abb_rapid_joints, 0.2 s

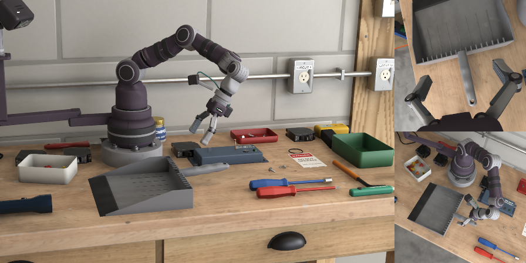R joints -59 53 -28 70 21 80 107, 252 117 131, 0 -53 -85, -100 0 0, 91. Camera 1731 -300 608, -92 26 -29, 27 96 2
MoveAbsJ [-59.1,52.7,-27.7,70.2,21.1,80.4,107.2], vmax, fine, tool0;
g_MoveTo 91.4;

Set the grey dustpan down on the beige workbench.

MoveAbsJ [-59.3,52.9,-28.2,69.7,21.0,81.2,107.0], vmax, fine, tool0;
